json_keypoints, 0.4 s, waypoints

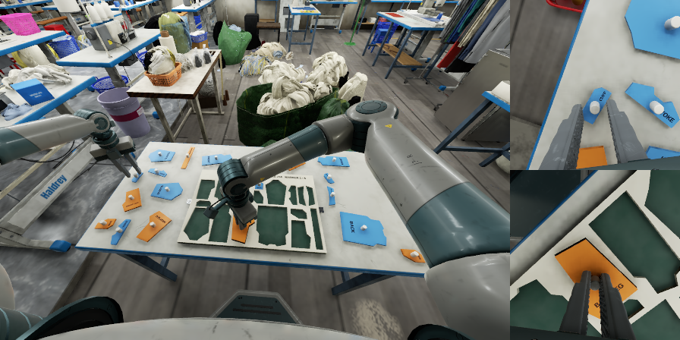R 396 74 36, 0 0 -100, 77 64 0, 13. L 596 569 36, 0 0 -100, 50 -87 0, 32. Base. Head 4 49. Camera 133 8 626, 66 4 -75, 7 -100 0
{"right": {"points": [395.5, 74.4, 155.8, 383.4, 63.4, 35.8, 408.3, 84.4, 35.8]}, "left": {"points": [595.9, 568.7, 156.3, 609.5, 546.1, 36.3, 583.2, 591.5, 36.2]}, "base": [0.0, 0.0, 0.000], "head": [0.067, 0.850]}

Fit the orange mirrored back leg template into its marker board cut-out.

{"right": {"points": [395.3, 75.1, 148.6, 388.0, 68.2, 28.6, 403.4, 81.1, 28.6]}, "left": {"points": [595.5, 568.1, 141.1, 609.2, 545.6, 21.2, 582.9, 590.9, 21.1]}, "base": [0.1, -0.1, 0.000], "head": [0.065, 0.850]}
